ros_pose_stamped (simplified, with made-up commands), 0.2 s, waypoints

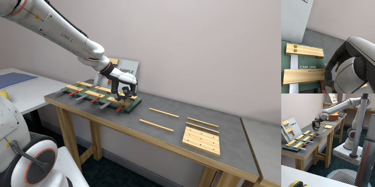R 487 162 61, 9 -2 -100, 97 -22 9, 0, tips 24 57 155, 26 74 157, 9 62 98, -14 58 87, -30 57 79. Base. Camera 95 -330 392, 65 63 -42, 72 -69 6
pose: {position: {x: 0.4870, y: 0.1618, z: 0.0606}, orientation: {x: 0.779, y: 0.625, z: 0.030, w: 0.035}}
gripper: {position: 0.0000}
thumb: {thumb_x: 0.0243, thumb_y: 0.0569, thumb_z: 0.1549}
index: {index_x: 0.0265, index_y: 0.0741, index_z: 0.1572}
middle: {middle_x: 0.0092, middle_y: 0.0618, middle_z: 0.0980}
ring: {ring_x: -0.0138, ring_y: 0.0577, ring_z: 0.0873}
little: {little_x: -0.0300, little_y: 0.0571, little_z: 0.0788}
base: {forward: 0.0000, left: 0.0000, turn_left: 0.000}

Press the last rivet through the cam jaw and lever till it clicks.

pose: {position: {x: 0.4867, y: 0.1618, z: 0.0594}, orientation: {x: 0.779, y: 0.625, z: 0.030, w: 0.034}}
thumb: {thumb_x: 0.0244, thumb_y: 0.0597, thumb_z: 0.1538}
index: {index_x: 0.0267, index_y: 0.0713, index_z: 0.1558}
middle: {middle_x: 0.0091, middle_y: 0.0627, middle_z: 0.0972}
ring: {ring_x: -0.0139, ring_y: 0.0580, ring_z: 0.0865}
little: {little_x: -0.0298, little_y: 0.0570, little_z: 0.0785}
